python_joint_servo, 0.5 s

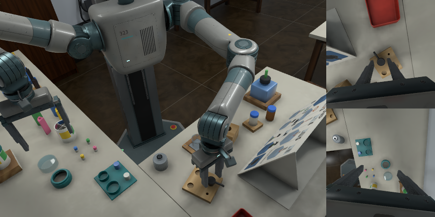R joints -8 125 7 120 120 -72 30, 438 -455 258, 0 0 -100, 0 -100 0, 128. L joints 86 5 -91 62 -93 86 -115, 712 -20 49, 0 0 -100, 14 -99 0, 50. Torso joints 652. Base. Camera 1116 -310 833, -70 26 -67, 44 89 -11
right.servo_j([-0.139, 2.177, 0.128, 2.089, 2.092, -1.255, 0.518])
right.gripper.move(0.128)
left.servo_j([1.495, 0.091, -1.596, 1.083, -1.623, 1.505, -2.009])
left.gripper.move(0.050)
torso.move(0.652)
base.move(0.000, 0.000, 0.000)

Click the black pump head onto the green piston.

left.servo_j([1.477, 0.087, -1.604, 1.073, -1.634, 1.488, -2.013])
